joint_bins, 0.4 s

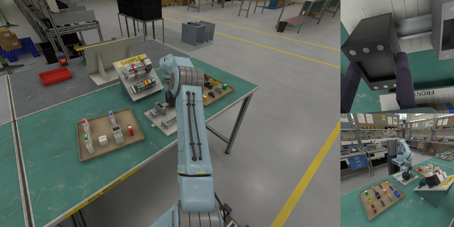R joints 39 55 14 56 -36 83 -50, 619 -366 98, -2 0 -100, 0 100 0, 45. Torso joints 517. Base. Camera 6 131 653, 58 -48 -66, -63 -77 0

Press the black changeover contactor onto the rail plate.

128 129 128 130 129 124 130 128 128 128 128 128
